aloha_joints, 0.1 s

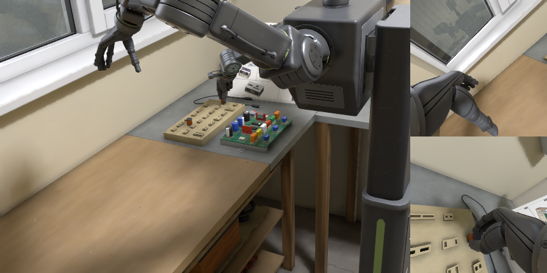R joints 71 48 -100 69 44 -56 91, 611 -403 55, 0 1 -100, 70 -71 -1, 15, tips 13 25 105, 20 53 106, 5 53 106, -8 34 55, -18 33 50. L joints -21 127 33 115 95 -55 51, 502 266 416, 0 0 -100, -100 0 0, 81, tips 13 10 103, 18 -89 104, 3 -90 105, -11 -90 102, -24 -88 86. Torso joints 789. Base. Camera -308 1170 796, 49 -75 -44, -86 -51 -9
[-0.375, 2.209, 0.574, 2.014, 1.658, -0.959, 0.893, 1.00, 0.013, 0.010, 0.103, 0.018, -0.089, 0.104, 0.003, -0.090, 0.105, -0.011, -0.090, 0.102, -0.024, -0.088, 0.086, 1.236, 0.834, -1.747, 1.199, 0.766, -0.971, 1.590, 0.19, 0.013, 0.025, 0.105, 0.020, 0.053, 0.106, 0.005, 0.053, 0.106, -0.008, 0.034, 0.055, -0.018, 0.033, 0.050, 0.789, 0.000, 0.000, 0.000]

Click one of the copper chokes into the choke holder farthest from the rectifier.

[-0.375, 2.209, 0.574, 2.014, 1.658, -0.959, 0.893, 1.00, 0.013, 0.010, 0.103, 0.018, -0.089, 0.104, 0.003, -0.090, 0.105, -0.011, -0.090, 0.102, -0.024, -0.088, 0.086, 1.235, 0.834, -1.747, 1.200, 0.766, -0.971, 1.590, 0.00, 0.013, 0.027, 0.104, 0.020, 0.051, 0.105, 0.005, 0.051, 0.105, -0.008, 0.034, 0.054, -0.018, 0.033, 0.049, 0.789, 0.000, 0.000, 0.000]
